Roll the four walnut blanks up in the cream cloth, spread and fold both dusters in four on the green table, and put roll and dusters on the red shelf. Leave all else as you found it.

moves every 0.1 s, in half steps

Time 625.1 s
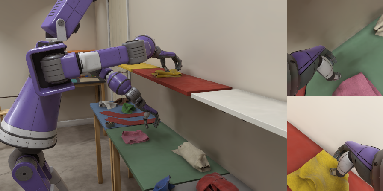C512 R538550629537592512584461539035t515522623i521572625m504572625r487573621e489519538 L508634646500600501404500471036t515479625i521427625m504428626r488427621e427547668

Rt500493502r500498500
Rt500501501i500497500m500499500r500494500
R500506500t501507499i500495499m500498499
Rt501508499i500494499m500497499r500496500
Rt501504500i500497500m500497500r500497500
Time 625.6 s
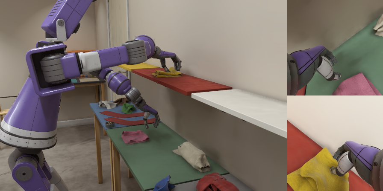C512 R538551629537592512584462539026t515528623i521568625m504570624r487568621e489519538 L508634646500600501404500471036t515479625i521427625m504428626r488427621e427547668

Rt500499501
Rr500497500
R502500500m500499500r500497500
Rm500499500
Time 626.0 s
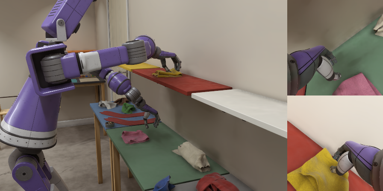C512 R538551629537592512584461539024t516529623i521567625m504568625r487564621e489519538 L508634646500600501404500471036t515479625i521427625m504428626r488427621e427547668

R502498502t499497501
R504494503r500499500
R504490501
R506486501m500499500
